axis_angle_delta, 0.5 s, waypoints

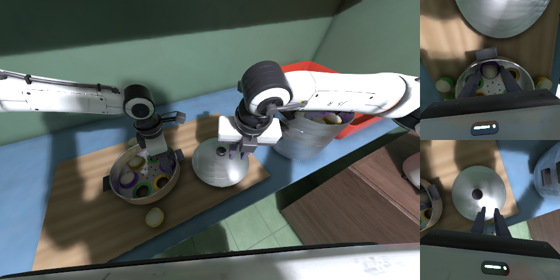R 386 -108 124, 20 -3 -98, -13 -99 0, 24. L 425 136 44, 0 0 -100, -94 -34 0, 57. Base. Head -4 50. Camera 147 -5 490, 64 -4 -77, -7 -100 0

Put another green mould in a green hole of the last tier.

right position: 0.0 0.0 0.0
left position: 2.2 1.3 5.5; rotation: -0.01 -0.02 1.00 5.0; gripper: 6.2
base: 0.0 0.0 0.0
